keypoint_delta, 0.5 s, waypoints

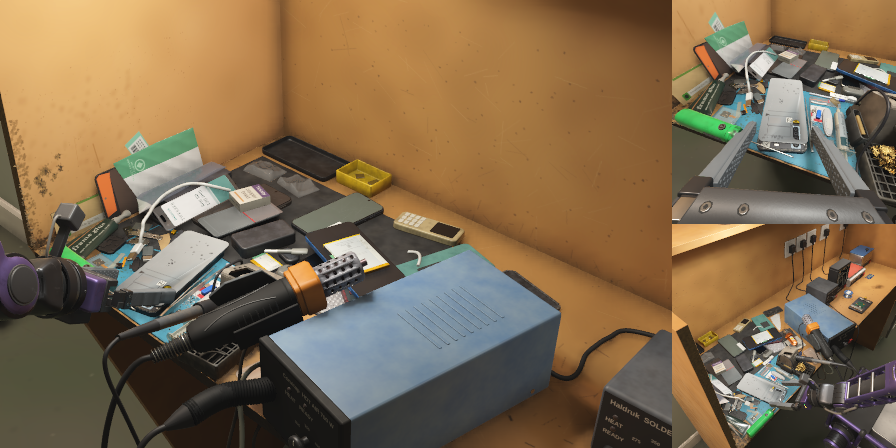R -249 682 911, 39 54 74, 88 0 -47, 80. Camera 1493, 0 54 84, 100 -1 0

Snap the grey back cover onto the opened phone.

R528450554467571439467571439
